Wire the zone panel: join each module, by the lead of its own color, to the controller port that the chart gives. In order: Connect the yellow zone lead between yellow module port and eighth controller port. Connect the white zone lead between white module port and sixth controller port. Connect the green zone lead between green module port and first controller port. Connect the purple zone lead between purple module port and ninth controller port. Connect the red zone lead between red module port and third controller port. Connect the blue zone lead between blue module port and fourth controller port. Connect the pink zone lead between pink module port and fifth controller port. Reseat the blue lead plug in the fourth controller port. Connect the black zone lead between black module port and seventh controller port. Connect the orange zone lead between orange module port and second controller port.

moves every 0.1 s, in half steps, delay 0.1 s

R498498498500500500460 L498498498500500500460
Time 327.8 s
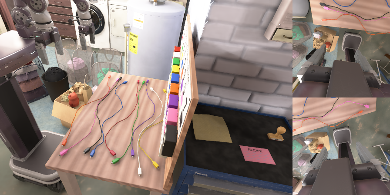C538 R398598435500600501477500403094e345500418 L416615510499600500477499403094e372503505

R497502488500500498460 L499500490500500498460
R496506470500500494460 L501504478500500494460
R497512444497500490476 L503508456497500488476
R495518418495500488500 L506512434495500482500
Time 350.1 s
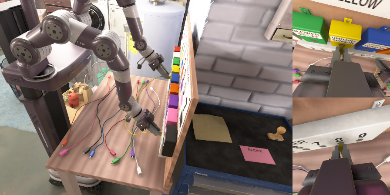C538 R527669394570571488483500401014e467563402 L537629464569572489484500401013e464527481

hold
hold
hold
R494498502500500500517 L494498502500502500517
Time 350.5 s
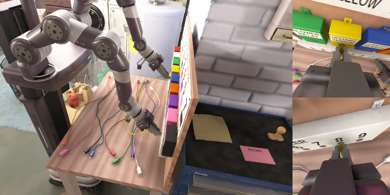C538 R527670394570570488483500401014e466563402 L537629464569571489484500401013e464527481

hold
hold
hold
R498496500 L498498500
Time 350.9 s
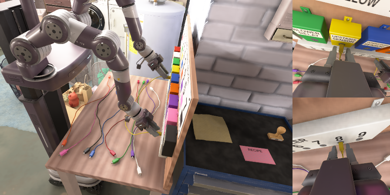C538 R526669395570570488483500401031e466563403 L536629464569571488483500401030e464527482

R488486502 L482492504500498500500
R472472504 L460488507498496498500
R448456503500506500500 L440494517498486498500
R432450501500516500500 L432504525500474500500
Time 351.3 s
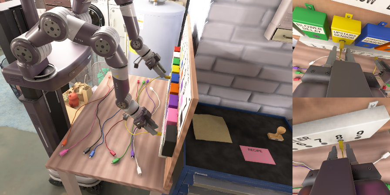C538 R520664395570570486481500402031e464556403 L529628466570571491488499401030e460524481

R434458493500526500500 L439514531500466500500
R444472485500532500500 L451526535500462500500
R454484479500536502500 L463532537502462500500
R460490473500536500500 L471534537502462500500
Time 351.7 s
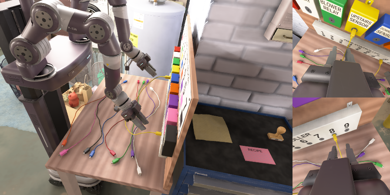C538 R508657392565571472460500408031e461549408 L518633473570571510515500401030e458526476

R467496467500536500500 L477536542500460500500
R473502466500536500500 L481536542500462500500
R481508462498538500500 L485538544500462500500
R487512458498538500500 L489538544500462500500
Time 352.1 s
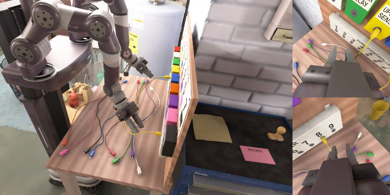C538 R502658384555571455437500423031e461549410 L514641482564571530543500410030e463533472

R489514458500536500500 L491538544500462500500
R489514456500536500500 L489538544500462500500
R489514456498536500500 L489538544500464500500
R489514456498536500500 L489538546500462500500
